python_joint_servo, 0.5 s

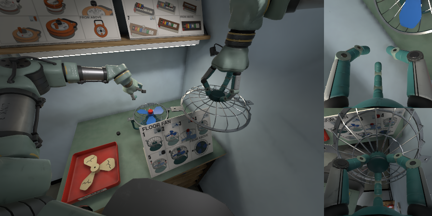R joints 136 21 -116 90 -81 104 -62, 465 -100 1331, 0 -1 -100, -6 -100 1, 41, tips 0 -28 146, 25 14 145, -25 14 145. L joints 112 47 -120 96 -131 65 -121, 661 327 1154, 61 10 -79, -75 -26 -61, 42, tips 0 29 146, 25 -15 147, -25 -14 147. Torso joints 497. Base. Head 13 41. Camera 107 21 1541, 74 17 -65, 22 -98 0
right.servo_j([2.379, 0.369, -2.019, 1.574, -1.408, 1.821, -1.076])
right.gripper.move(0.041)
right.move_thumb(0.000, -0.028, 0.146)
right.move_index(0.025, 0.014, 0.145)
right.move_middle(-0.025, 0.014, 0.145)
left.servo_j([1.947, 0.814, -2.099, 1.668, -2.288, 1.136, -2.112])
left.gripper.move(0.042)
left.move_thumb(0.000, 0.029, 0.146)
left.move_index(0.025, -0.015, 0.147)
left.move_middle(-0.025, -0.014, 0.147)
torso.move(0.497)
base.move(0.000, 0.000, 0.000)
head.move(0.223, 0.711)

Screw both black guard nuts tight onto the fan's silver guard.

right.servo_j([2.382, 0.370, -2.018, 1.578, -1.407, 1.822, -1.073])
right.gripper.move(0.026)
right.move_thumb(-0.001, 0.000, 0.132)
right.move_index(-0.006, -0.004, 0.125)
right.move_middle(0.012, -0.008, 0.119)
left.servo_j([1.949, 0.818, -2.099, 1.674, -2.290, 1.137, -2.110])
left.gripper.move(0.041)
left.move_thumb(0.000, 0.028, 0.147)
left.move_index(0.025, -0.014, 0.147)
base.move(0.035, -0.028, 0.258)
head.move(0.221, 0.710)
